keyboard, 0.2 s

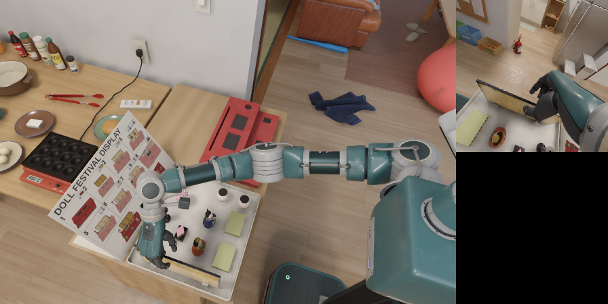R -122 826 233, 33 94 -11, -31 0 -95, 18, tips 15 24 124, 16 69 125, 6 44 74, -10 40 66, -21 39 59. Base. Camera 1004, 4 81 59, 100 -5 0

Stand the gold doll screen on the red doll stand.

> d1 f3 s1 x1 thumb 0 2 0 ring 0 0 1
